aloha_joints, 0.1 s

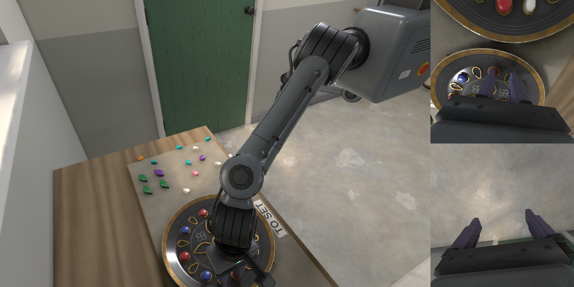R joints 21 -7 -18 65 1 -87 18, 529 -81 577, 0 0 -100, 0 100 0, 94. L joints 56 132 -136 63 -23 48 42, -268 778 821, 1 0 -100, 1 100 0, 30. Torso joints 293. Base. Camera -474 922 1410, 68 -36 -64, -47 -88 -1
[0.975, 2.305, -2.373, 1.104, -0.410, 0.829, 0.727, 0.32, 0.366, -0.122, -0.306, 1.142, 0.017, -1.526, 0.311, 1.00, 0.293, 0.000, 0.000, 0.000]

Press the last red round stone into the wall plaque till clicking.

[1.003, 2.297, -2.394, 1.100, -0.406, 0.811, 0.726, 0.32, 0.364, -0.119, -0.304, 1.147, 0.017, -1.529, 0.309, 1.00, 0.292, 0.000, 0.000, 0.000]
